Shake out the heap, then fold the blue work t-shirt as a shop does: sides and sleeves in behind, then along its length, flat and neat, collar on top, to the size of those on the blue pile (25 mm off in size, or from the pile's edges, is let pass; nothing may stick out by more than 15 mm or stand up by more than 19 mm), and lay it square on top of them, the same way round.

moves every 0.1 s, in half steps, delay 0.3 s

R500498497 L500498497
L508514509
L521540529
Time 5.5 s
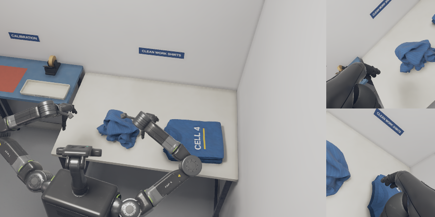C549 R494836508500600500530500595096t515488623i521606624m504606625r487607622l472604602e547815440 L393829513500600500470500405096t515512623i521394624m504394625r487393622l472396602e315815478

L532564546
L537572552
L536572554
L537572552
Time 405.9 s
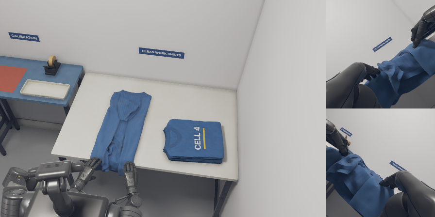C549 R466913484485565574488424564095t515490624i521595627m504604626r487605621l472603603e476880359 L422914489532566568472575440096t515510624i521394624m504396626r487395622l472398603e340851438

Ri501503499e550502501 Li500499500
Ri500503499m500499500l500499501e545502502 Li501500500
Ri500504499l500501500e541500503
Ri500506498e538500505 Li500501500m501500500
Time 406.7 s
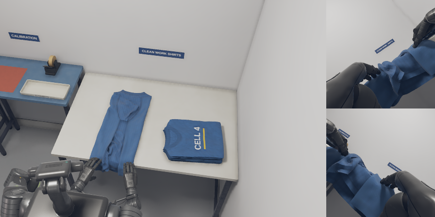C549 R466914484486562578489421561096t515489624i521601626m504605625r487605621l472602604e484880359 L422914490533562571474578443096t515510624i521396624m504396625r487395622l472397603e341853437

Re529498507 Lm499500500
Re528498509
Rm500498500e528496509
Re529496510
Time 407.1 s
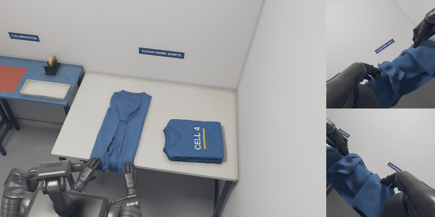C549 R466914484486562577489421561096t515489624i521602625m504605625r487605621l472602604e490880360 L422915490532562571474578443096t515510624i521396624m505396625r487395622l472397603e341853437

R500504503t500499500i500505498m500498501r500501500l500502499e530496512 Lt500501500r500499500l500499500
R500508503507502502500e527498517 L500504503509498495500i500499500
R498512504518502503500t500499500i500506498m500499501r500501500l500503499e516498523 L500508503519498492500i500500501
R498514504524504504500e505500529 L500512503525496490500t500501500i500499500m500498500r500499500l499498499
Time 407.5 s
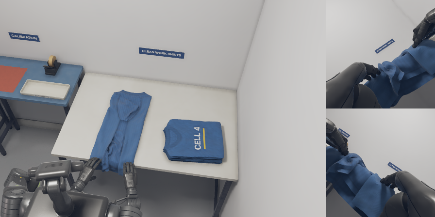C549 R466914484486562577489421561096t515489623i521603625m504605625r487605621l472602604e495880361 L422915490533562571474578443096t515510624i521396624m504395625r487395622l472397603e341853437

R497512505527502504500m500499500e498500532 L500510503525496490500
R499508511524502504500i500499500e494500541 L502506512522498490500
R498506520524500504500i500497501e490500552 L504502520522500490500
R500502528524500504500e487500560 L506502526522500490500
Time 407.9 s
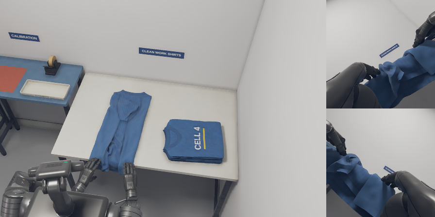C549 R466915485487554583491416553096t515488623i521608623m504606625r487607621l472603603e498879365 L422915490534554577478584451096t515511623i521395625m504395625r487394622l473398603e345856435

R500504528524500504500 L507504528524500491500
R501502530524500504500 L507502528524500491500
R500500526524500504500t500502500i500497501m500497500r500498500l499500500 L507500525521500491500t500498501i500502501m500503500r500502500l500501501
R500496516517500502500t500502501 L504496512515498493500t500494502m500501500r500506500l500504502
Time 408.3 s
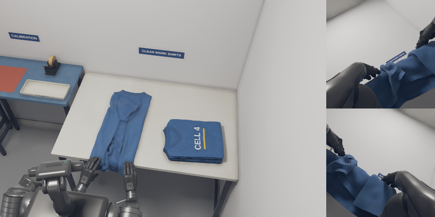C549 R465916489486537592494407537096t515488623i521607624m504606625r487607621l472603603e497879374 L423916494537537585486593466096t515512623i521394624m504394625r487393622l472396602e353861433

R498494504508500501500t500504501i500495501r500497500l500498501 L503492503507498497500t500497501m500502500r500502500l500501501
R499490496503500500500t500507501i500495501r500493500l500497502 L501490494504500499500t500498501i500503501m500502500r500504500l500503501
R498488494503500500500t500511502i500494501m500499500r500493500l500497502 L499490493t500492502i500507502m500504500r500505500l501503502
R499490493503500500500t500517502i499491502m500496500r500494500l500498501 L499490493504500499500t501480503i500512503m500507501
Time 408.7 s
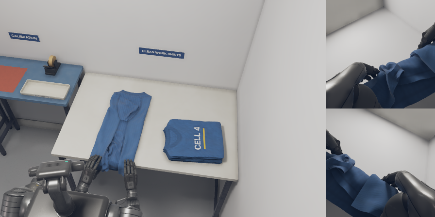C549 R465916493485525596496403524096t515490623i521604624m504603625r487605621l472602604e492878386 L424916498539525589491597477096t515509624i521396625m504395625r487396622l472398603e363865431

R498492494503500500500t500524501i499487502m500493500r500496500l500498501 L499490496t501468503i500517503m500509501
R499490496504500502500t501528499i499485502m500491501l500498501 L501490494503500497500t501472500i500515501m500508500r500502500l500502501
R499490496t501523497i500487500m500491500r500497500l500497501 L501490494t501481499i500510500m500506500r500502500l500502501
R498490494504500502500t501520494i500481497m500484499r500493500l500494502 L501490494503500497500t501490497i500506499m500504500r500503500l500503501
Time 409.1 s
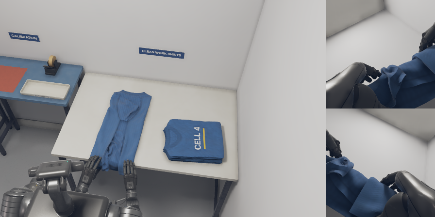C549 R465914492485522596496403522078t515505626i521595626m504600625r487597621l472597606e492878385 L424914497539521590491598480076t515495627i521405627m504401626r487402622l472402605e363865431

R499492493503500500500t500510496i500487498r500491500l500494502 L501490494504500499500t501488495i500519497m500518499r500505500l500504502
R499492493503500500500t500498499i500493498m500493499r500494500 L501490494504500499500t500498497i500511498m500514499
R501494494502500499500t499479503i500505499m500504500r500500501l500500501 L501492494t499517500i500496498m500502499l500502501
Rt499470504i501512500m500508501r500504500 L500496497t498531501i500484499m500490500
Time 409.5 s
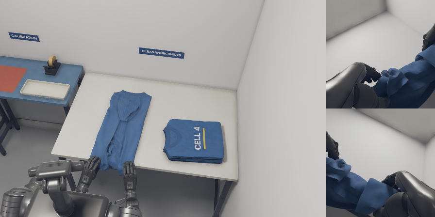C549 R464912491485519597497402519034t516534622i520580626m504585625r487591621l472592608e493879384 L424912496539520590493598482040t517470626i521420628m504409626r487405622l473405607e362865431

Rt499475502i501513500m500508501l500502499 L502496499502500499500t499527500i500483499m500489500r500501500
Ri500507500 Lm500494500
R499498498 Lt500506500
Li500499500
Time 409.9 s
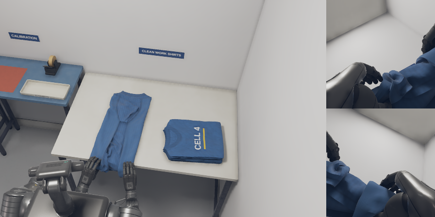C549 R464911491485519597497402518060t515512625i521586626m504588625r487590622l472590609e493879383 L424911496539518590493598483057t515487625i521416626m504413625r487408622l473407608e361865431

hold
R500498500501500502500
hold
hold
hold
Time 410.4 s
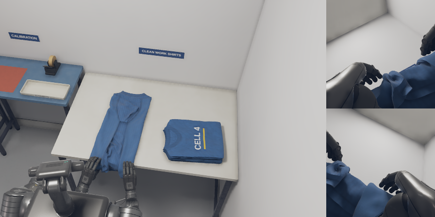C549 R464911490485519597497402518071t515504625i521590625m504590626r487591621l473589609e493879383 L424911496539517590493598484072t515497624i521409625m504410625r487409622l473407608e362865431

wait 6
R500496497t500501500i500499500r500496500l499501500 L499502498497500503500t500502500i500498500m500497500r500497500l500498499
R499494493t500506500i500497500m500498500r500494500l499498500 L496504495494500502500t500503500i500497500
R499492493t500501500i500499500m500499500r500497500l499500500 L493506495493500503500t500505500i500495500m500495500r500495500l500496498
R498492491t500507500i500496500m500497500r500496500l500498500 L493506495493500503500t500502500i500497500m500498500r500498500l499496499
R499490493t500500499i500499500r500501500l500502500 L495506497491500505500t500504500i500495500m500495500r500495500l499494497
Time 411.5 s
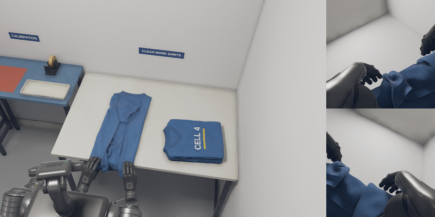C549 R464911490485518597497402518071t515504625i521590625m504590626r487590621l473589609e493879383 L424911495539518590493598483073t515498625i521409625m504409625r487409622l473407608e361865431

R499492493t500504500i500498500m500499500r500497500l500497500 L496506495491500505500i500497500m500497500r500497500l499495498
R499492493t500499500m500498500r500501500l500501500 L495506497493500503500t500505500i500495500m500494500r500495500l500495498
R498492491503500500500t500501500i500498500m500497500r500499500l500499500 L496506495493500503500t500503500i500498500m500497500r500498500l500498499
R498490491t500504500m500499500r500497500l500497500 L496506495493500503500t500505499i500498500m500495500r500495500l500497498
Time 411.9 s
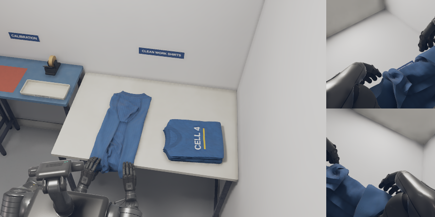C549 R464910489485518597497402518064t515508625i521587625m504588626r487585621l472587609e494879381 L423912495538523589491597479081t515501625i521405625m504405625r487405622l473405607e358864431

R499490493t500501500m500498500r500499500l500499500 L496506495493500503500t500503499i500498500m500497500e491492508
R499492493t500503500i500499500r500495500l500496499 L495504497493500503500t500505499i500495499m500494500r500494499l499494497
R499492493t500508500i500495500m500497500l500496499 L497504497493500503500
R499492493t500502500m500496500r500498500l500498500 L497506497
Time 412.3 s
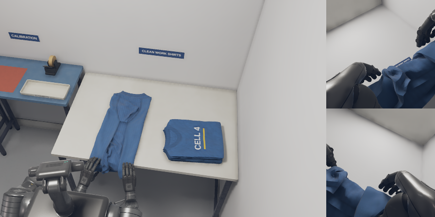C549 R464908487485517597497401517060t515510624i521585625m504586626r487585621l472586610e494879379 L422914494538529588488596473092t515507624i521400625m504399625r487399622l473402605e355863432

R500490490497500500500t500507500r500497500l500498500 L499508498l500498499
R500492490t500501500 L498508501
R500490490497500500500t500504500i500495500m500495500r500495500l500495500 L501508502
R499490493m500495500 L501506502
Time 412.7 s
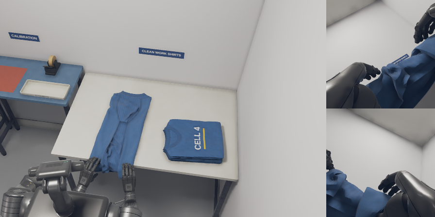C549 R464907486485517597497401517053t515515624i521582625m504584626r487580621l472581609e495880377 L422915493537534587486594469096t515512623i521395624m504394625r487394621l472397603e354862433

R499490493497500500500t500504500i500495500m500494500r500495500l500495500 L501506502
R501490492t500504500i501495500m500494500r500496500l500496500 L500506500
R500492490497500500500i500498500m500498500r500495500l500495500 L501506502
Rt500513498i500493499m500496499r500495500l500495500 L501504504
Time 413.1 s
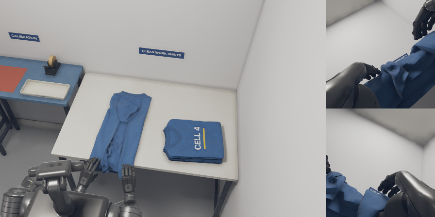C549 R463905484485519597497402519044t515518624i521576625m504578626r487576621l472578609e496880373 L421917493537534586486594469096t515512623i521395624m504393625r487393621l472396602e355863432

R500498497t500503500i500496500m500495500 L502502512502500499500m501501500
R502502499497500500500t500503500i500495500m500495500r500497500l500497500 L501502514m501502500
Rt500501501i500496500m500495500r500496500l500496500 L503502516502500499500
Rt500501500i500498500m500498500r500496500l500496500 L503502513502500499500m500502501
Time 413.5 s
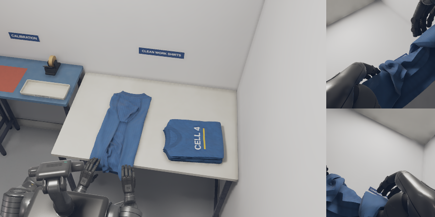C549 R463904483485520597497402520036t515522624i521573625m504573626r487571621l472573609e497880370 L421918493537534586486594469096t515512623i521394624m504392625r487393621l472396602e356863431

Rt500509498i500495499m500497499r500495500l500495500 L501502514503500500500m500503501
R499500498t502521493i500489497m500494498r500496500l500496500 L501502514503500500500i500502501
R499500498497500500500t503529488i499485495m500491497r500497500 L503502516i499503501
Ri499488496r500497500l500498500 L503502516502500499500m500504501
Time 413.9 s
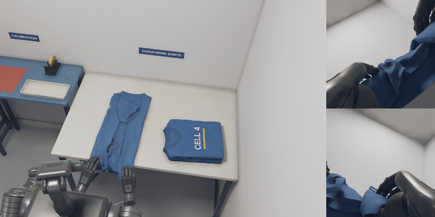C549 R463904483485521597497402521023t516528624i521566625m504567625r487565621l472567609e497880370 L422918496538532587487595471096t515512623i521393624m504392625r487393621l472396602e359864431

R502500499t501516493m500494498r500497500l500497500 L503502516i499504502
Ri500489497 L503502516502500499500
Rt502516493i500488496m500495499r500498500l500498500 L503502516502500499500i500505502
R500500500497500500500t502517493i500486496m500494499r500497500l500498500 L501504514i500506502m499503500
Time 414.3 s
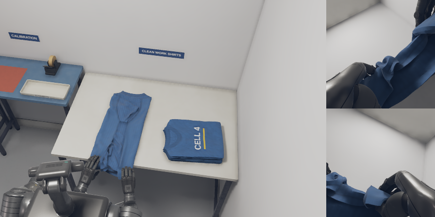C549 R463904482485522596497403522001t517543620i520559623m504561623r487561621l472563609e497880369 L422918499538530588488595473096t515512623i521392623m504393625r487393621l472396602e362864431

Rt502517492i500486495l500498500 L503506516500498500500
R500500500t502518492i500485495m501493498r500497500l500497500 Li500506502
Rt502519491l500497500 L501504507m500502500
Ri499485494m501493497r500498500 L500504503498500501500m500501500
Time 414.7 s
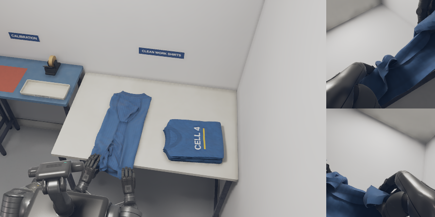C549 R463904482485523596497403522001t517544620i520560624m504560624r487559622l472561609e497880369 L423918501538528588489596474096t515512623i521392624m504394626r487393621l472396602e365865431

Rt501520490i499484494m500492497r500498500 Li500507502
hold
hold
R501500502t502521490l500499500
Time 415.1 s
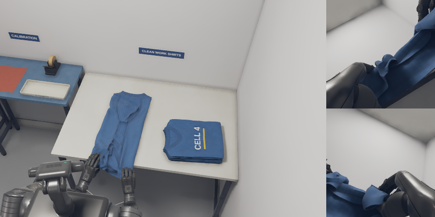C549 R463905482485524596497403523000t517544621i521559625m505559625r487556622l472557609e497880368 L423918502538527589489596475096t515512623i521393624m504395625r487393621l472395602e366865431

Ri499484494r500499500 Li500506502l500501501
R503502503m500492497 Li500507502m500500501
Ri499483494 Li500509502
Rt501522489r500499500l500499500 Li500510503
Ri499483493m501492496 Li500510503
Ri499482493m501491496r500499500l500499500 Li500512503m501500500
Li500513503
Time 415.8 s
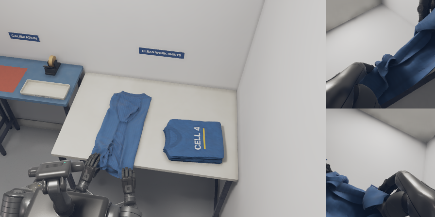C549 R464905482485524596497403523000t517543622i521559625m504558625r487554622l472556609e498880369 L423918502538527589489596475096t515512623i521395624m504394625r487393621l472396602e366865431

Rt501523489 Lm500500499
Rr500499500l500499500
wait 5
Li499512503
hold
hold
hold
L498508501
hold
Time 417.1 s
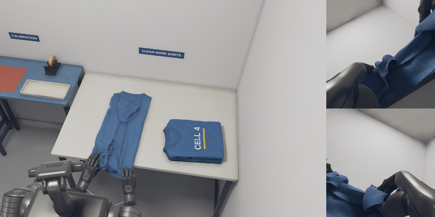C549 R464905482485524596497403523000t518543622i523559626m504557625r487552622l472554609e497880369 L423918502538527589490596475096t515512623i521397625m504394625r487393621l472396602e366865431

hold
hold
hold
hold
hold
hold
hold
hold
Li500512503
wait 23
Li499512503
hold
hold
L500506503501500502500t500498500i499515503m500502500r500503500l500501501
L499504506503500500500t500496501i500510503m500504500r500504500
L499504506503500500500i500505502r500504500l500503502
L501502504502500499500t500495501i500503501m500503500r500503500l500502501
L502502506502500499500t500495501i500504501m500501500r500506500l500505502
L502502506504500499500t500489502i500507502m500502501l500504502
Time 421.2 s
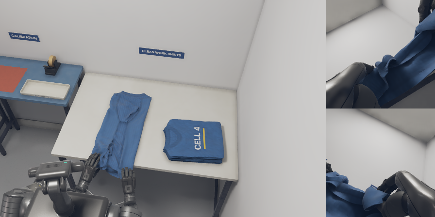C549 R464905482485524596497403523000t518543622i523559626m504557625r487552622l472554609e497880369 L423917503538526589490597477096t515510623i521398625m504396625r487396621l472397603e367866431

L502502506504500499500t500497500i501500500m500505500l500499500
L502500506504500499500t500494501i500504501m500503500l500501501
L502500506t500503499i500499500r500503501l500499500
L502498506504500499500t500498499m500505500r500506501l500504502
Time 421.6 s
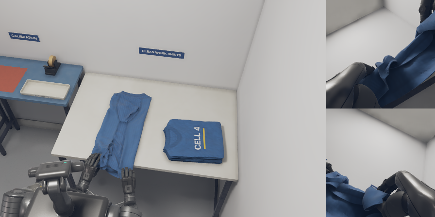C549 R464905482485524596497403523000t518543622i523559626m504557625r487552622l472554609e497880369 L423917503538523589491597479090t515503625i521397625m504399625r487402621l472402605e369866430

L501498504t500499499r500505500l500504502
L503496503505500496500t500497499m500505500r500505500l500501500
L501496504505500496500t500496500m500505500r500505500
L502496506t500494500m500505500r500505500
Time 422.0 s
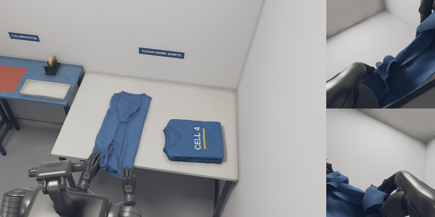C549 R464905482485524596497403523000t518543622i523559626m504557625r487552622l472554609e497880369 L424916504539520590491598482085t515501625i521397625m504403625r487405622l472401605e372867429

L504496505503500497500m500505500r500505500
L503496503503500497500m500505500r500504500
L502494496t500498500i500501500m500501500r500498500l499502501
L500492490502500499500t500486500i500507502m500504500l499502501
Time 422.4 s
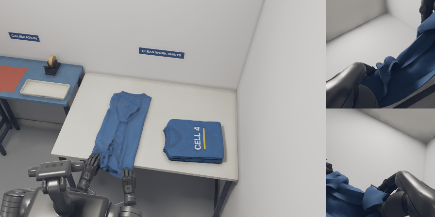C549 R464905482485524596497403523000t518543622i523559626m504557625r487552622l472554609e497880369 L424915505539517591493599485079t515497624i521397625m504408625r487409622l473404606e376868428

L497488487502500499500t501474497i499513503m500507500r500498500l499502501
L497486484t502468494i499515502m500509499l500502501
L497486484502502499500t502475493i500515500m500511499r500505500
L497488484t501489497i500510498m500509499r500508500
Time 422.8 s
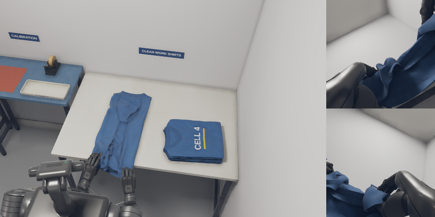C549 R464905482485524596497403523000t518543622i523559626m504557625r487552622l472554609e498880369 L424914504539515591494599486068t515490624i521401626m504411625r487410622l473407608e376868428

L500488484503500500500t499502501i500503497m500507499r500510500l500501500
L499486483t499504502i500499499m500505500r500507500
R500498500 L499486483500500500500t499507502i500498499m500502500l500502501
L497484484497500500500t500511502i501502500m500499501r500503500l499505501
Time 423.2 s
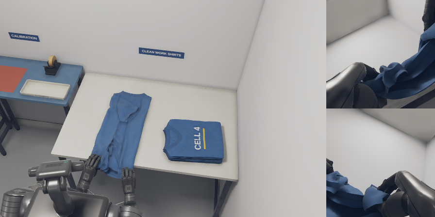C549 R464905482485524596497403523000t518543622i523559626m504557625r487552622l472554609e498880369 L424912502539514591494599487026t517462620i520420627m504422625r487413621l472409608e370866430

L500484487496500501500t499515502i501503499m500496501l500509501
L498484488496500501500t500510502i500505500m500499501r500504500l500511500
L498486491494502502500t500505501i500504500
L498486488t500501500r500502500
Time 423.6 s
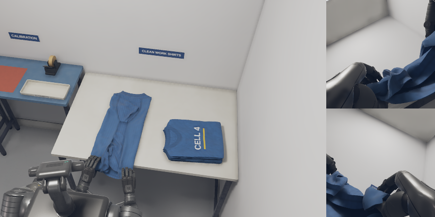C549 R464905482485524596497403523000t518543622i523559626m504557625r487552622l472554609e498880369 L424910499539514591494599487034t515472623i521419626m504425625r487421622l472411609e365865431

L499490493497500503500
hold
hold
hold
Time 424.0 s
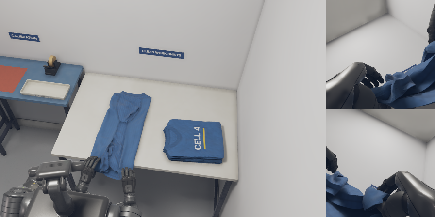C549 R464905482485524596497403523000t518543622i523559626m504557625r487552622l472554609e497880369 L423907497539518590493598484042t515482625i521425626m504424625r487424622l472422609e358862433

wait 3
L500496497t500498500i500502500m500501500r500505500l500505500
L502494493t500492499i500505499m500502499r500507500l500506500
L502492490t500496500i500503500m500504500r500503500l500503500
L504492489497500500500t500492498i500505499m500503499r500504500l500504500
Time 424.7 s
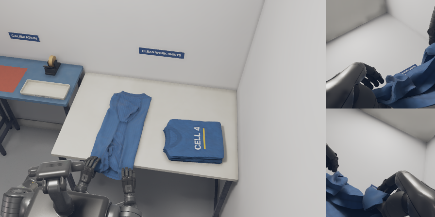C549 R464905482485524596497403523000t518543622i523559626m504557625r487552622l472554609e497880369 L423907496539518590492598483042t515482625i521425626m504424625r487424622l472422609e358862433

L502490490t500500501i500501500m500501500r500501500l500501500
L502490490t500498500i500504500m500505500r500502500l500502500e491490508
L502492490498500501500t500499501m500504501r500501500l500501500
L505492491t500496500i500504500m500504500r500503500l500503500
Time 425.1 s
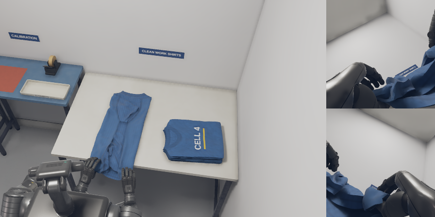C549 R464905482485524596497403523000t518543622i523559626m504557625r487552622l472554609e497880369 L424906495539518590492598483034t515477624i521429625m504427625r487429622l472427609e356862433

L502496493t500498500i500501500m500501500r500505500l500505500
L502498496498500501500t501490498i500505499m500503499r500506500l500506500
L499500496t500497500i500503500m500505500r500503500l500503500
L500500497t500494499m500502500r500502500l500502500
